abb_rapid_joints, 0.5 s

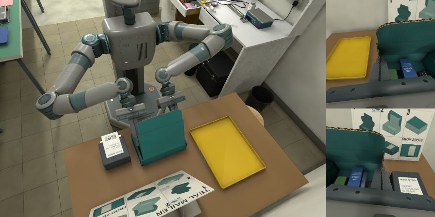R joints 87 39 -72 121 -138 95 78, 709 -180 121, 81 -4 -58, -8 -100 -4, 2. L joints 118 17 -111 112 -124 78 108, 710 23 122, 81 4 -58, 7 -100 4, 2. Torso joints 473. Base. Camera 1052 -267 897, -50 28 -82, 39 92 7
T_ROB_R: MoveAbsJ [87.4,39.2,-71.7,121.2,-137.6,95.2,77.7], vmax, fine, tool0;
T_ROB_R: g_MoveTo 2.1;
T_ROB_L: MoveAbsJ [118.3,16.7,-110.5,111.8,-124.5,77.8,108.2], vmax, fine, tool0;
T_ROB_L: g_MoveTo 2.1;
Set_torso [472.8];
Set_base [0.0,0.0,0.0];

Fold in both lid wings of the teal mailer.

T_ROB_R: MoveAbsJ [80.8,42.8,-77.8,131.3,-161.2,92.0,82.4], vmax, fine, tool0;
T_ROB_R: g_MoveTo 0.0;
T_ROB_L: MoveAbsJ [115.2,14.4,-117.9,121.5,-146.5,87.5,122.4], vmax, fine, tool0;
T_ROB_L: g_MoveTo 0.3;
Set_base [0.1,0.0,0.0];
